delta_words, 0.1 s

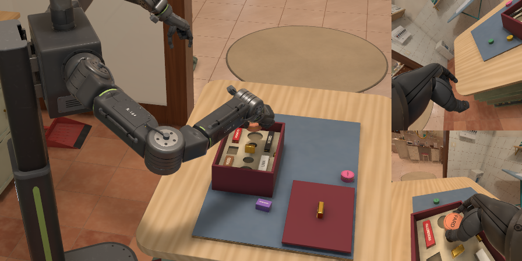R 158 1038 1641, -25 86 45, 87 -1 49, 26, tips 12 12 104, 13 63 106, 5 38 53, -9 35 47, -18 35 43. L -67 968 2039, 0 100 0, -99 0 -12, 32, tips 13 -8 104, 12 -70 106, 5 -37 62, -9 -34 55, -18 -33 50. Base. Camera 1180, -1 54 84, 100 2 0

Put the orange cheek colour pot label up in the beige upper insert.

R right 6 down 5 away 43 tipnear 1 close 15t500512498i501487498m500500500r500500500l500500500 L right 0 tipaway 0 close 1t500501500i500500500m500500500r500500499l500500500 B500500500
